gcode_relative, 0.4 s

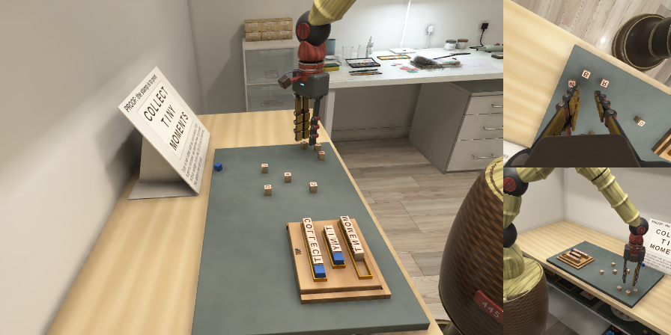R 274 -523 83, 1 1 -100, -16 99 1, 32. Camera 703 157 472, -30 -80 -53, -93 38 -5

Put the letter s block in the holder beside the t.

G91 G1 X-10.6 Y-32.4 Z-6.3 A-0.2 B-0.3 C-5.0 S31.9
